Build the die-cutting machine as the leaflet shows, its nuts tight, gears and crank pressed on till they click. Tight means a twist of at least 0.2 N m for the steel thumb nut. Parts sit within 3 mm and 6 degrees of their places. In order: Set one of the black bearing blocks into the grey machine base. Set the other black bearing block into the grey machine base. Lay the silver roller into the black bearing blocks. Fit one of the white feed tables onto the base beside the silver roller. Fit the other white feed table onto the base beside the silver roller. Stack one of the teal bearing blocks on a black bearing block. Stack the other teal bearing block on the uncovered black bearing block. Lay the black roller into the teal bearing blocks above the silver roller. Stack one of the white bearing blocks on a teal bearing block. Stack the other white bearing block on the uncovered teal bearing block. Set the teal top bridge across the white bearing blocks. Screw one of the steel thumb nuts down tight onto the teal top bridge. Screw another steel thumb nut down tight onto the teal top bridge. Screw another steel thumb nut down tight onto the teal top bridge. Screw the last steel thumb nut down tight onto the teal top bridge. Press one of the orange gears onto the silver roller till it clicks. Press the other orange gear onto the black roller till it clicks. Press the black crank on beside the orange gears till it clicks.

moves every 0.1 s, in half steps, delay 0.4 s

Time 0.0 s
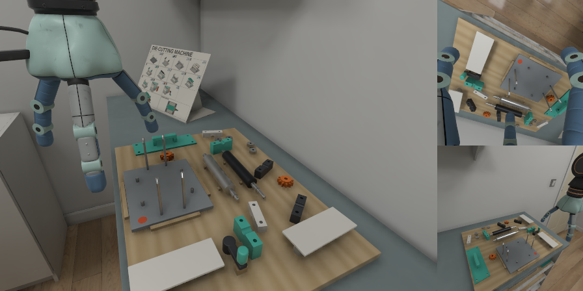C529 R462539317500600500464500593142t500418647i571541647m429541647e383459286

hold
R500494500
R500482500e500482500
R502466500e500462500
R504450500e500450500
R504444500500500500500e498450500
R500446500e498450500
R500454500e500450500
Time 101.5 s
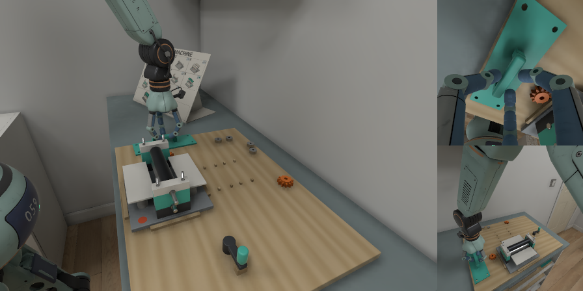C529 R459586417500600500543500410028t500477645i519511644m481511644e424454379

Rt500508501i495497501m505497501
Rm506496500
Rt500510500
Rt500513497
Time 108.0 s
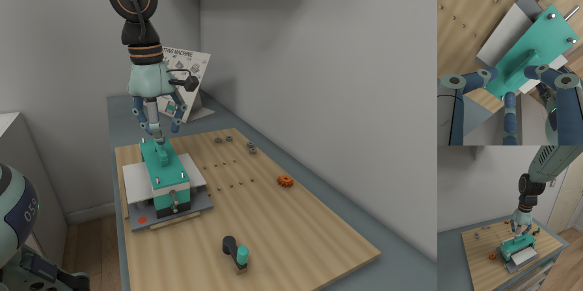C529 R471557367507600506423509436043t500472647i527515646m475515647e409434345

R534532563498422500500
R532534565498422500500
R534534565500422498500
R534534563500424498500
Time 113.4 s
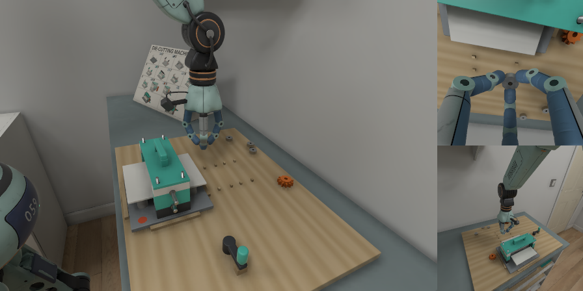C529 R492570378500600501485499599019t500483646i515508646m484509646e432449355

R484482430500426502500
R484490432500430502500
R487496439498436500500
R490502451498448500500
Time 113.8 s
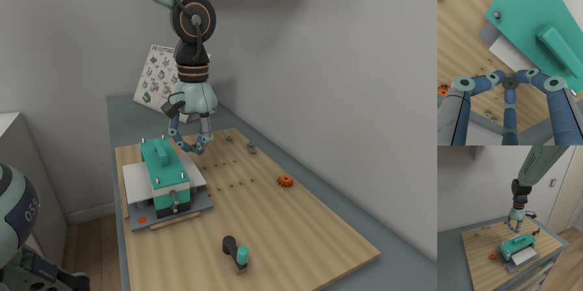C529 R488565362500600500434500575019t500483646i515508646m484509646e426443347

R493506467500464500500
R495506484500482500500
hold
R500500500498500500500
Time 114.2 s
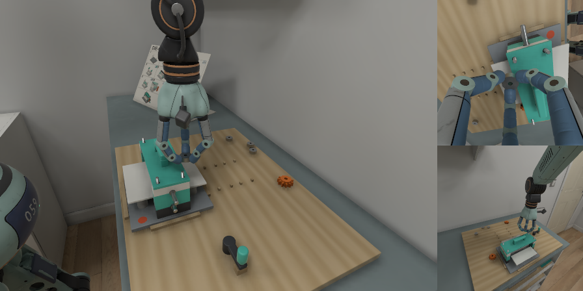C529 R485562348500600500406500533019t500483646i515508646m484509646e423440341

hold
hold
hold
R502504500
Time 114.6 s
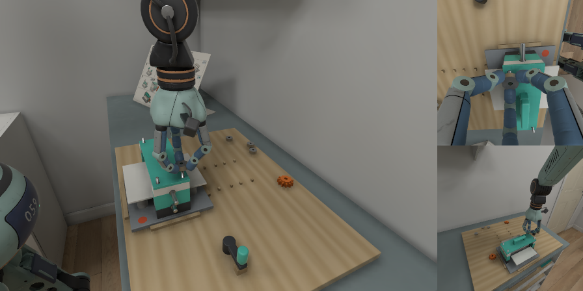C529 R484563343500600500401500517019t500483646i515508646m484509646e422440340

R502506500
R502506500
R502504500
R500506500
R500508500
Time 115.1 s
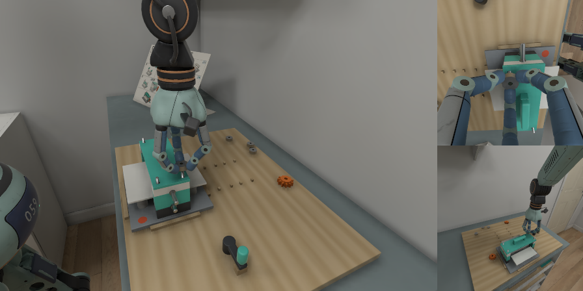C529 R484564343500600500401500517019t500483646i515508646m484509646e423440340

R500510500
R500510500
R500510500
R500508500
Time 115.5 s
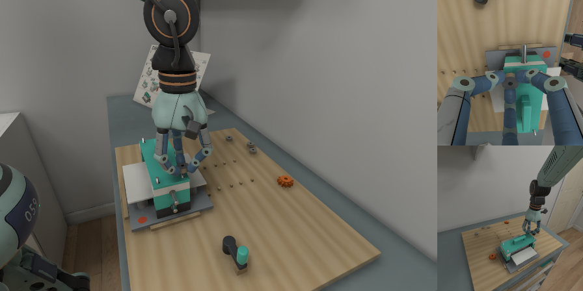C529 R484565343500600500401500517019t500483646i515508646m484509646e424440340

R500504500
hold
hold
R500500500500510500500
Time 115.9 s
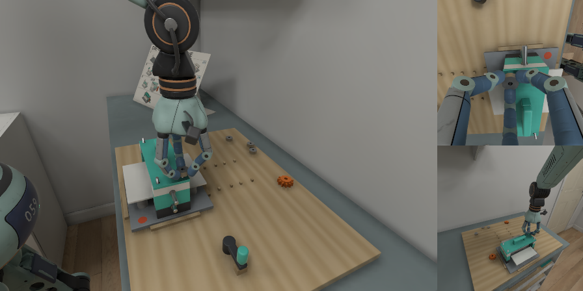C529 R484567343500600500401500517019t500483646i515508646m484509646e425441340

R500500500500528500500i489496495m511492494
R500500500500562500500
R500500500500592500500
R500500502500606500500
R500500502500610500500
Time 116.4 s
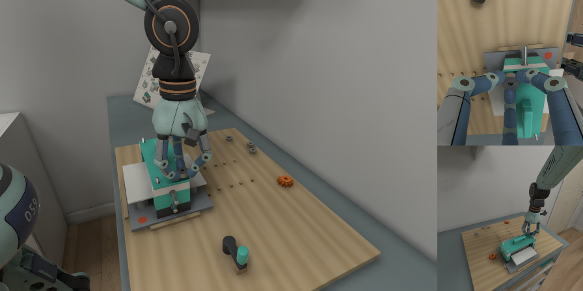C529 R484567343500600500402500520019t500483646i515508646m484509646e425441340

R500500502500612500500
R500500502500610500500
R500500502500610500500
R502500500500612500500
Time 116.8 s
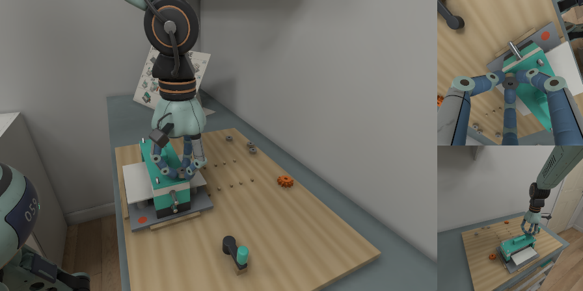C529 R484567343500600500430500571019t500483646i515509646m484509646e425441340

R502500500500610500500
R502500500500610500500
R502500500500610500500
R502500500500610500500
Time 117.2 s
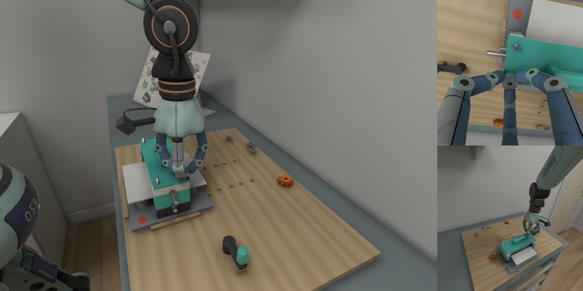C529 R484567343500600500505500600019t500483646i515509646m484508646e425441340

R502500500500610500500
R502500500500610500500
R500500500500610500500
R500500498500610498500
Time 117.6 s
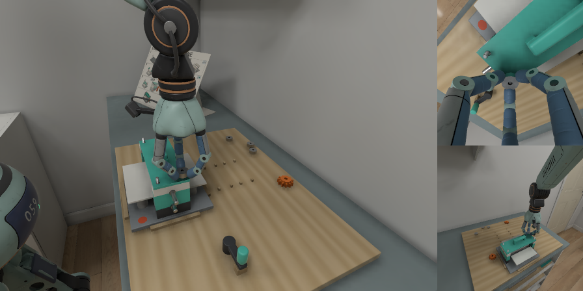C529 R484567343500600500577500564019t500483646i515508646m484508646e425441340

R500500498500610500500
R500500500500610500500
R500500500500610500500
R500500498500610500500
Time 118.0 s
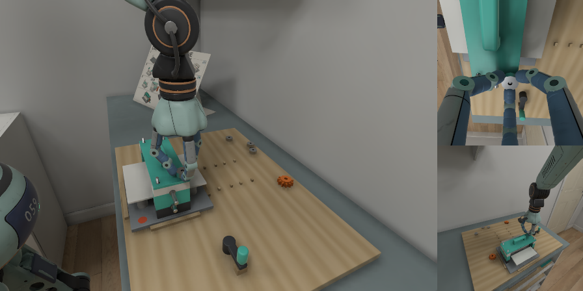C529 R484568344499600500600501497019t500483646i515508646m484508646e425441340

R500500498500610500500
R500500500500610500500
R500500500500610500500
R500500500500610500500
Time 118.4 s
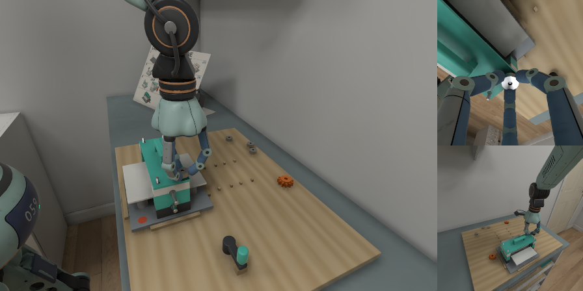C529 R484568344500600500566500425019t500483646i515508646m484508646e425441340

R498500500500612500500
R498500500500608500500
R500500500500608500500
R500500500500604500500
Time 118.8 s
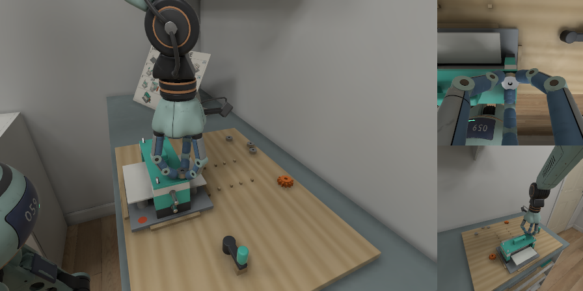C529 R484568344500600500480500402019t500483646i515508646m484508646e426442340

R500500500500566500500
R500500500500524500500
hold
hold
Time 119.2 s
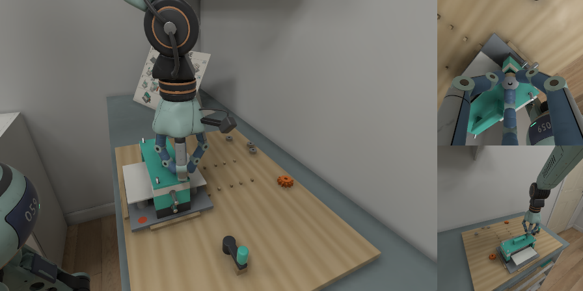C529 R484568343500600500415500448019t500483646i515508646m484508646e425441340

R500500502500496500500t500506498i492497497m509495496
R500500502500492500500t500502499i497499499m503498499
R500500500500482500500t500499500i501500500m499501500
R500500500500468500500t500497500i503501500m497502500
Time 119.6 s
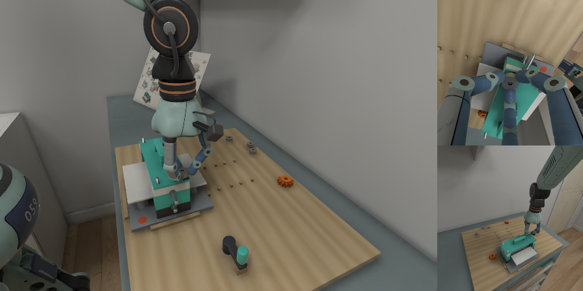C529 R484568343500600500403500475019t500483646i515509646m484508646e425441340

R500500500500436500500t500496500i504502500m496502500
R500500500500406500500
R500498500500394500500m498501500
R500498500500392500500t500498500i501501500
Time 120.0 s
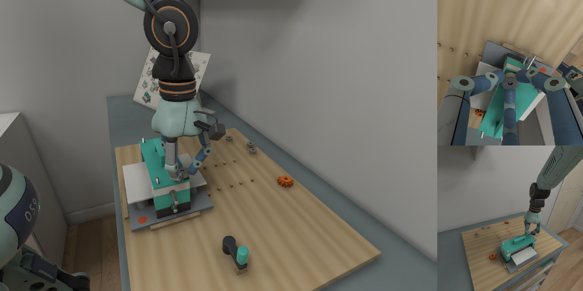C529 R484568343500600500405500468021t500482647i516509647m483509647e425441340

R500500500500390500500m500501500
R500500500500390500500
R500500500500390500500
R500500500500392500500
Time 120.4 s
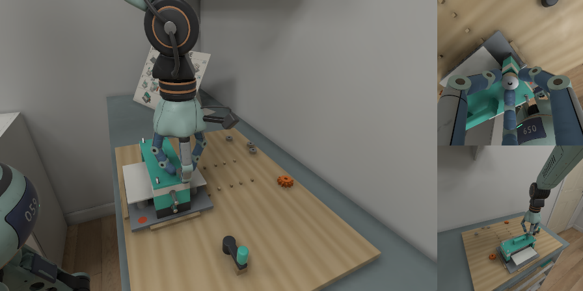C529 R484567343500600500441500420028t500478647i519511647m480511647e425441340

R500500500500390500500
R500500500500390500500
R500500500500390500500
R500500500500390500500
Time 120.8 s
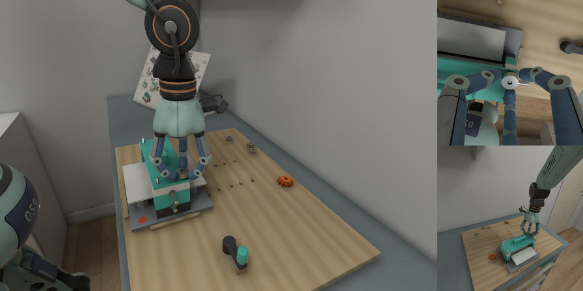C529 R484567343499600500518500402030t500477647i520511647m480511647e425441340

R500500500500390500500
R500500500500388500500
R500500500500390500500
R500500500500390500500
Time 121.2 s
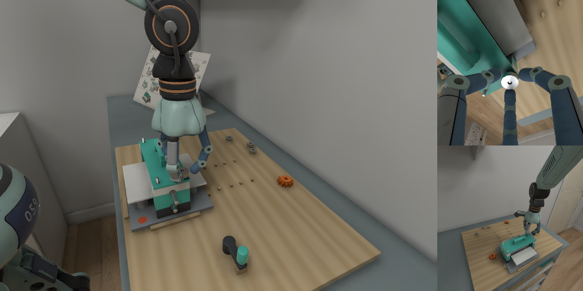C529 R484567343500600500584500446030t500477647i520511647m480511647e425441340

R500500500500390500500
R500500500500390500500
R500500500500390500500
R500500500500392500500
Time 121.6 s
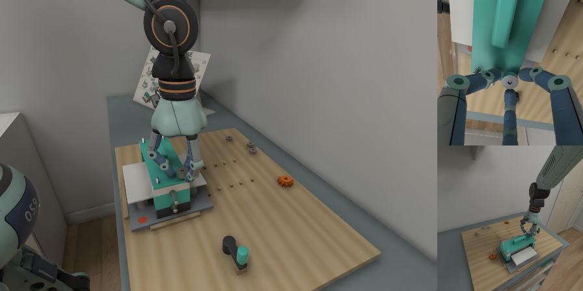C529 R484567343500600500599500514030t500477647i520511647m480511647e425441340

R500500500500390500500
R500500500500390500500
R500500500498390500500
R500500500498392500500
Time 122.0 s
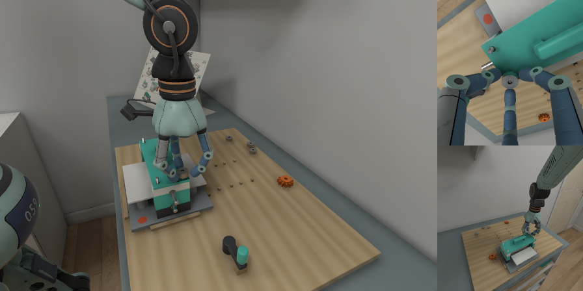C529 R484567343500600500548500588030t500477647i520511647m480511647e425441340

R500500500500390500500
R500500500500390500500
R500500500500390500500
R500500500500398500500
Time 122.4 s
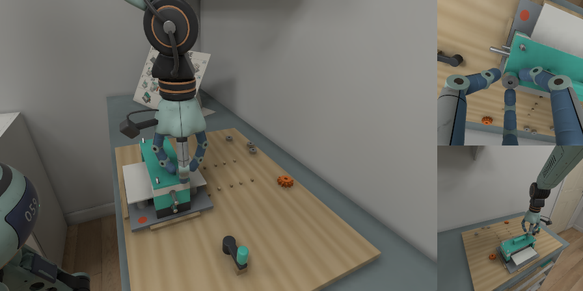C529 R484567343500600500469500595030t500477647i520511647m480511647e425441340

R500500500500436500500
hold
hold
hold
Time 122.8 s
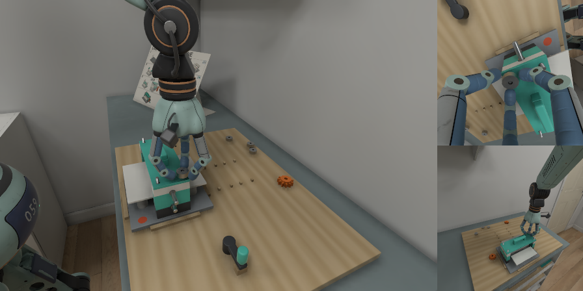C529 R484567343500600500409500542030t500477647i520511647m480511647e425441340

R500500500500504500500t500510500i496498500m509495500
R500500500500508500500
R500500500500518500500t500505500i496498500m505497500
R500500500500532500500t500500499i495497500m500500499
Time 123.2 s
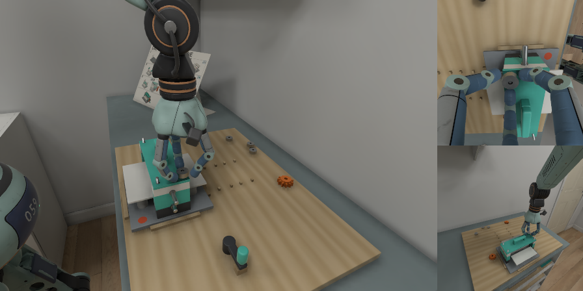C529 R484567343500600500401500515030t500477647i520511647m480511647e425441340

R498502498500564500500t500505498i496498498m506496497
R498502498500592500500t500511496i490495495m512492494
R500500500500606500500t500515494i487493493m516490492
R500500500500612500500t500515493i486492492m517489490
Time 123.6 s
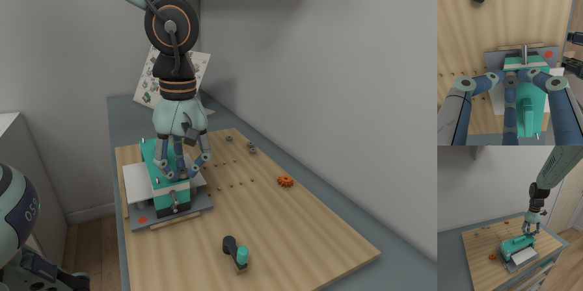C529 R484567344500600500402500522021t500483648i517510647m485510648e425441340

R498500500500610500500t500516492i484491490m518489489
R498500500500610500500i483491490m519488489
R498500502500612500500
R498500502500610500500m519489489
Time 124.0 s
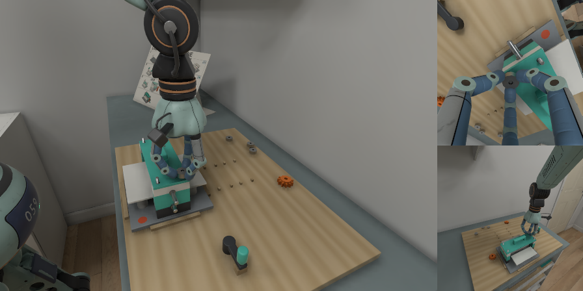C529 R484567343500600500432500573018t500483647i516509646m485509647e425441340

R498500502502610500500
R500500502502610500500
R500500502500610500500
R500500502500610500500
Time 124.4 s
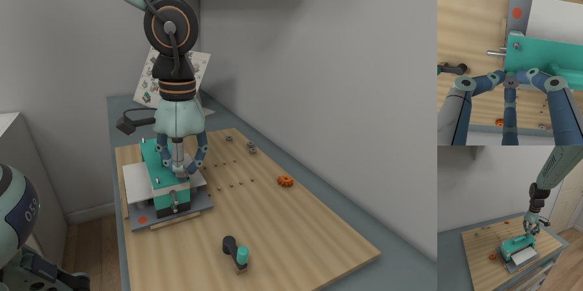C529 R484568343500600500508500600018t500484647i516509646m486508647e425441340

R500500502500612500500
R502500502502610500500
R502500502502610500500
R502500502500612500500
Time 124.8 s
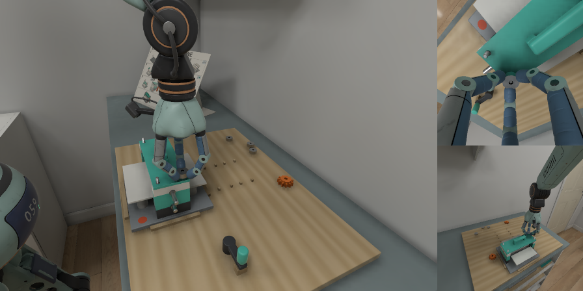C529 R484568343500600500578500563018t500484647i516509646m486508647e425441340

R502500502500610500500
R502500500500610500500
R502500500500610500500
R502500500500612500500
